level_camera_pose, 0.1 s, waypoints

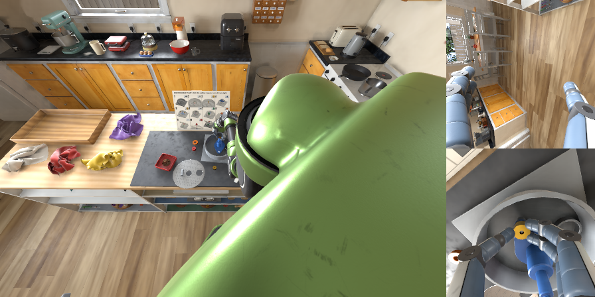R -23 851 672, 1 100 -1, 89 -1 -45, 15, tips 0 -17 145, 12 15 146, -12 16 146. L -544 656 -179, -82 57 9, 57 82 -6, 126, tips 0 75 145, 12 -74 147, -12 -74 147. Base. Head -54 56. Camera 922, 0 83 56, 100 0 0
R494713418501600499589499455015t500500500i500500500m500500500 L364664205418557509557582494126t500500500i500500500m500500500 B500500500 E500500

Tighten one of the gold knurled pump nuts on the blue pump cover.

R494713418500600500569500428001t500508497i500494498m500494498 E505500
